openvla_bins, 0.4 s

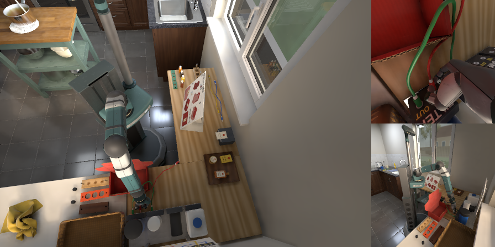R -296 556 1087, -47 83 30, 72 16 68, 2, tips 19 34 106, 18 58 108, 6 45 63. Base. Camera 2037, 6 -44 -89

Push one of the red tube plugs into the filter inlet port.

128 131 127 128 128 128 0 127 128 128 129 127 128 128 128 128 128 128 128
